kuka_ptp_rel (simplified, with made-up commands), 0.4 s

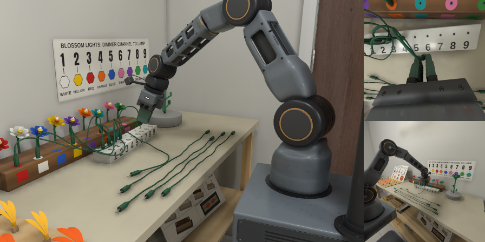R joints 18 26 99 16 36 -37, 572 -132 99, 37 5 -93, 14 -99 0, 10. Torso joints 391. Base. Camera 51 790 366, 37 -89 -25, -92 -38 0

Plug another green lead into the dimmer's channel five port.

PTP_REL {A1 -3.52, A2 4.17, A3 -2.79, A4 0.28, A5 -6.41, A6 6.47}
GRIP(0.1)
